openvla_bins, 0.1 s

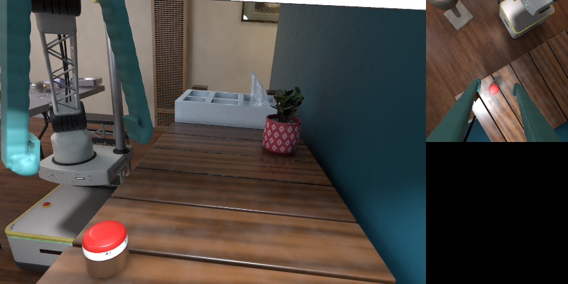R -178 0 361, -5 93 37, 68 -24 69, 133. Camera 327, 6 -93 -37

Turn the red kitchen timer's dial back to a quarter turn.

done
